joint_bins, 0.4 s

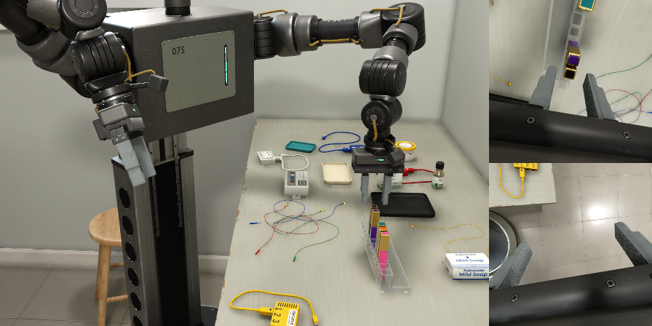R joints -15 132 23 143 -47 1 -65, 419 -348 1122, 43 6 -90, 73 -62 30, 110. L joints 100 28 -112 105 -70 3 -57, 514 204 921, 2 -2 -100, -68 -73 0, 36. Torso joints 746. Camera 1172 -783 1500, -69 61 -39, 67 75 -1

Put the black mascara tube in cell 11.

128 128 128 128 128 128 128 255 111 126 123 119 138 114 121 66 128
